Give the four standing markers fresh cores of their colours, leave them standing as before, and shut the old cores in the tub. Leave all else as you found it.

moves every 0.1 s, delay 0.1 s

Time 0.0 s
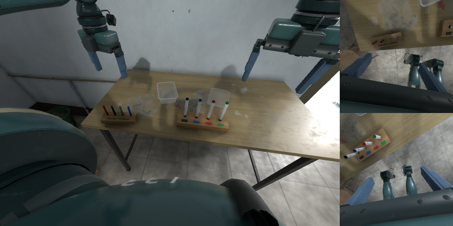C547 R564546316500600500589500455110e604504254 L449558351500600499589500455110e395509300

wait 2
L499501501501499500500
L497502502502498499500
L496504503502497498500e494505496
L495505504503496497500e493506494
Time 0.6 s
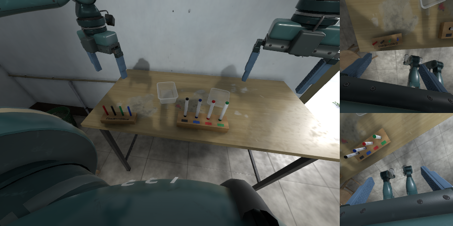C547 R564546316500600500589500455110e604504254 L448558352501600501590500457110e394510300

L494507505505494496500e491510493
L494509506506493495500e489514492
L495510507506494495500e489516493
L497512508506494494500e489519494
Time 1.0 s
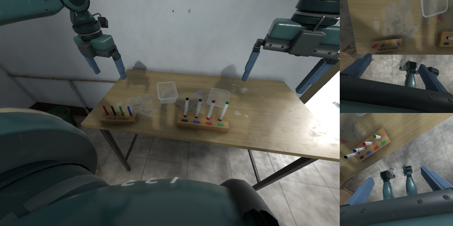C547 R564545316500600500589500455110e604504254 L446562354507599508593497465110e390514297

L501513509507493492500e489522494
L506514509507494491500e490524495
L511514509507495490500e492526497
L518514509508496489500e495530501
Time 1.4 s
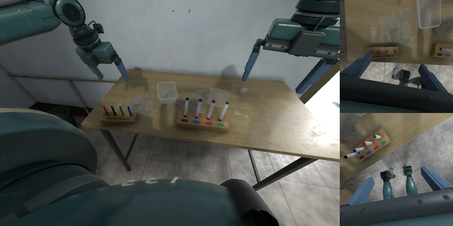C547 R564546316500600500589500455110e604504254 L447568358517597519595488472110e386523295

L525512509508497489500e497531504
L533510509508498488500e501530508
L540506507509500487500e504529509
L547502504509503486500e507530514
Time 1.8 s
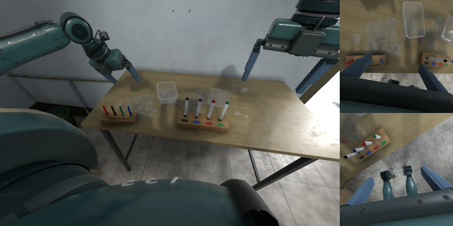C547 R564545316500600500589500455110e604504254 L462572362535588533593473473110e385539298

L552497502509504487500e511524517
L555493500510506488500e515518520
L554492495510507490500e516513520
L552491493510507493500e520511523
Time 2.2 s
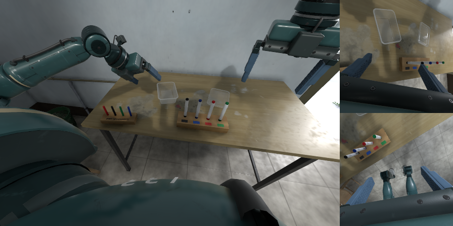C547 R564546316500600500589500455110e604504254 L482571362551577539585463463110e389547304

L549490492511507496500e520506523
L543491491512507499500e522504522
L538492492513507501500e523501521
L534492493514506503500e521497520
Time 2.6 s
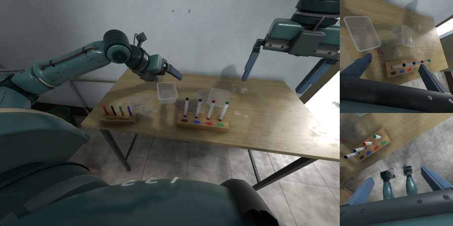C547 R564546316500600500589500455110e604504254 L502567358558567546579467448110e398550314

L529491494515505504500e521493518
L525490494515504504500e521491516
L522490495514503504500e518490514
L519490496513502503500e516490512
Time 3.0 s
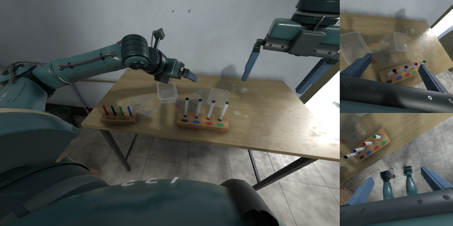C547 R564546316500600500589500455110e604504254 L514563355558559556576484437110e408548322

L515490496511502503500e515491510
L512491496509502502500e511491507
L509492497507501501500e508491505
L506495497505501501500
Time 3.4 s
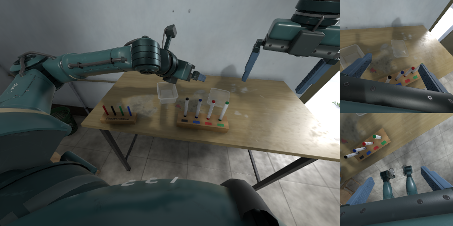C547 R564546316500600500589500455110e604504254 L520560354558552563575497434110e414544326

L504498498503501501500
hold
hold
hold
B501499504
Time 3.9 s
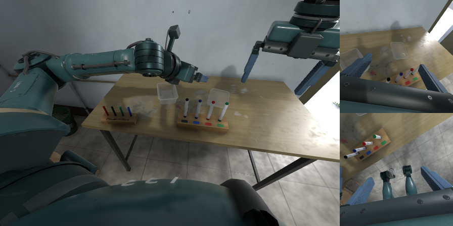C547 R564547316500600500589500455110e604504254 L522559353558550564574500433110e416543327

B503498517
B507496535
B510494551
B512493561
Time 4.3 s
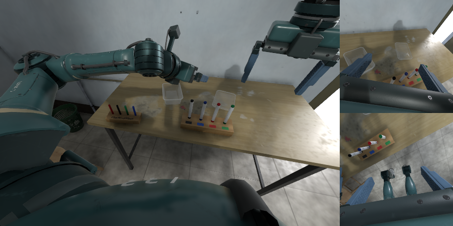C547 R564546316500600501589500455110e605504251 L522559353558550564574500433110e418543328

B512493564
B512493561
B510494551
B507496536
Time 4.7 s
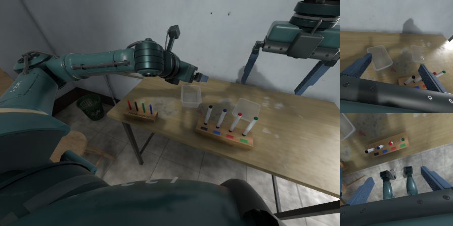C547 R564546316500600500589500455110e604504251 L522559353558550564574500433110e418543328

B503498517
hold
hold
hold
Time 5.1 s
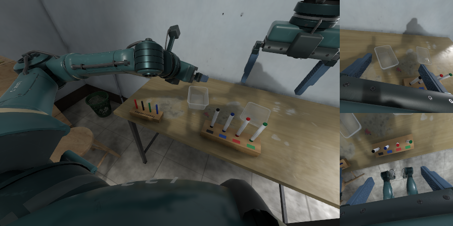C547 R564546316500600500589500455110e604504254 L522559353558550564574500433110e416543327

hold
R493515511500493500460 L508515492502500499460
R486530521500486500460 L516530484503500497460
R482539527499482500460 L520539481503500496460
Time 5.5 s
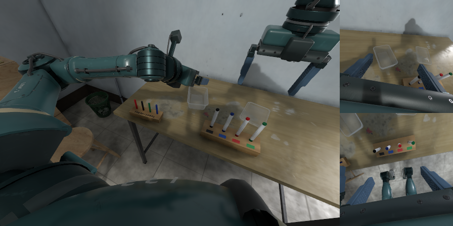C546 R562551319500600500592500461104e604505256 L524563351559548565574500433101e417545328

R482538527500482500460 L521538480504500496460
R482538526501482500460 L522539479505500497465e526530504
R482538527501482500500 L521539479505500497500e526531501
R482537527500482500500 L520537480504500496500e524532498
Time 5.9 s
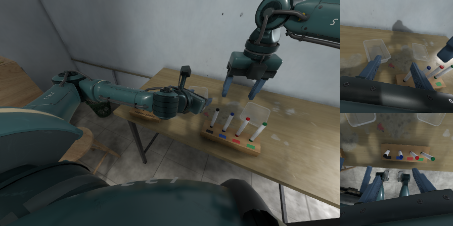C547 R555567330500600500599500487068e597515266 L533580342561541568574500433065e427557330

R483535525500483500500 L518534482503500496500e522530496
R486529520501486500500 L515528485503500498500
R490521515501490500500 L511520489503500499500
R495511508 L505510494
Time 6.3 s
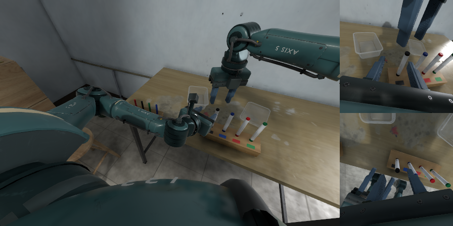C547 R548581340500600500600500510051e587524275 L540593335562535570575500433052e436570328

L501504498500500499500
hold
R500499500500500500500 L500500500
hold
R500500500
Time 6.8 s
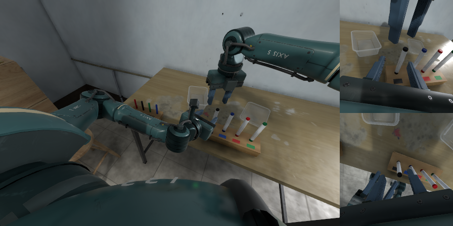C547 R547582342500600500599500512051e584526277 L541594334563534570575500433052e438572327

R501501499500500500478 L502500501500500500480
R503505495 L510502502
R505509491 L518504504
R505511492 L520506507
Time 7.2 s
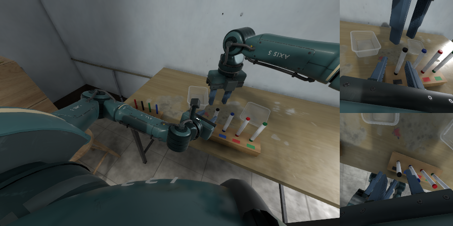C547 R548584340500600500599500512035e587526275 L544595335563534570575500433033e442573328

R503510495 L518507510
R501509498 L514506511e511498502
R500508499 L510505511
R500506500 L506503507
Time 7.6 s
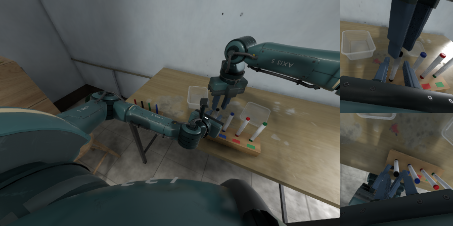C547 R549587338500600500599500512029e589528275 L550597338563534570575500434032e446574328

hold
R500500500
R500499500500500500471 L500500500500500501468
L500500500
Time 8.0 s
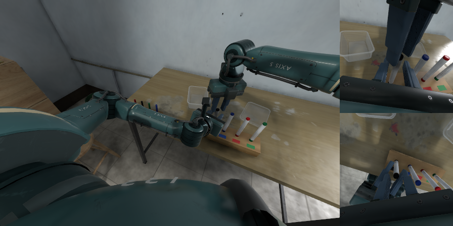C547 R549589338500600500599500512029e589528275 L552598340563534570575500433031e447573328

R500500500
hold
hold
hold
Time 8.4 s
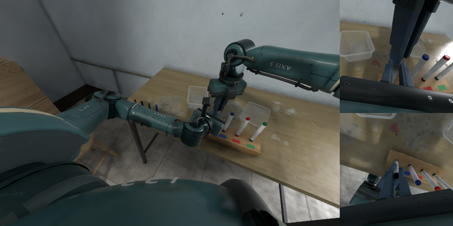C547 R549589338500600500599500512012e589528275 L552598340562535570575500433013e447573328

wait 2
R500497500
R500493500
R500489500
R499486500 L499503500500500500500
R499483501
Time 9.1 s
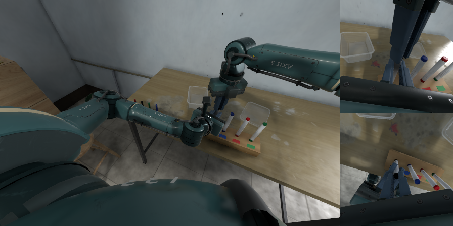C547 R549587338501600500599499512012e589528275 L552597340563533570575500433013e447573328

R500484500
R501492500
hold
hold
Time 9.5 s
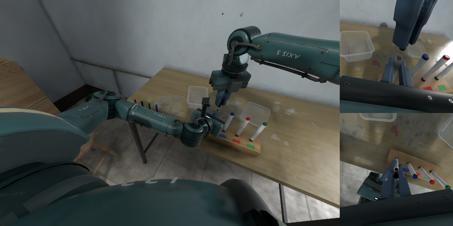C547 R549581338500600500599500512012e588525274 L552598340563534570575500433013e447574328

hold
R514496492
R529492485e526491483 L500497500
R539490481500500501500e533491477 L500483500
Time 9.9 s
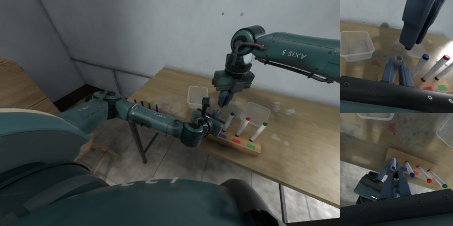C547 R553580336501600500599499512012e591524273 L552598340563534570575500433013e447574328

R539490480e532493475 L500466501500500501500
R540489480 L500458506501502504500
R540489480 L500458512502504507500
R537490481 L500472520504506510500
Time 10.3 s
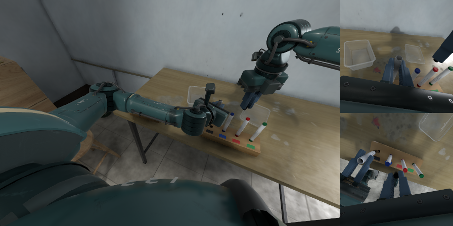C547 R570576328500600500599500513012e604521263 L552584342563536569573504432013e447567331

R534491483 L500488526506507514500e493470508
R527493486 L500501529506508516500
R520495490 L500505529506508516500
R510497495 L499507529506509516500
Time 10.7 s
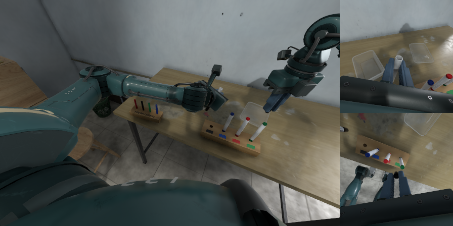C547 R584572321500600500599500513012e614520252 L552580354562544565561526425013e444553334

L498507530506509516500
L499507530506508516500
L499507529506508516500
L499506528506509516500
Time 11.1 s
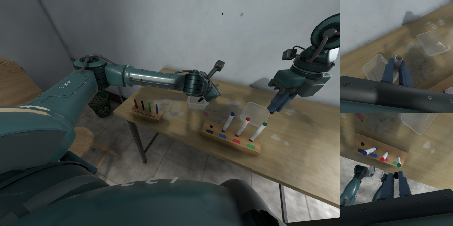C547 R585572320500600500599500513012e614520251 L551584367558553562542546422013e444547335

L499506529506509516500e508481502
L498508529506508516500
L498508529506508516500
L499510529506508516500
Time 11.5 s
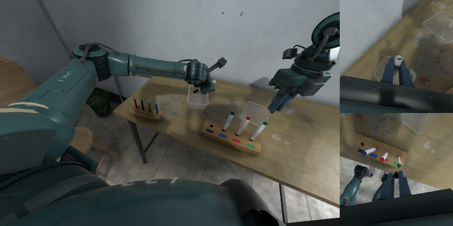C547 R585571320500600500599500513012e614520251 L551586378553559560522559422013e447541336

L498512530506508516500
L498515530506509516500
L498519529506509516500
L498522529507508516500
